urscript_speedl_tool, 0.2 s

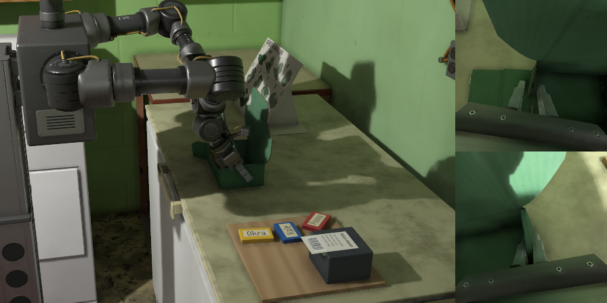R 72 834 1740, 58 80 13, 22 -1 -97, 8. L 25 814 1953, 50 86 2, 6 -1 -100, 26. Base. Camera 870, 1 40 92, 100 -1 0

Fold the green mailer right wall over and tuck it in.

speedl(in_tool([0.000, 0.000, 0.000, 0.00, 0.00, 0.00]), a=5) # right
rq_move(238) # right
speedl(in_tool([0.005, -0.003, -0.011, 0.01, -0.04, 0.01]), a=5) # left
rq_move(194) # left
set_base([0.000, 0.000, 0.00])
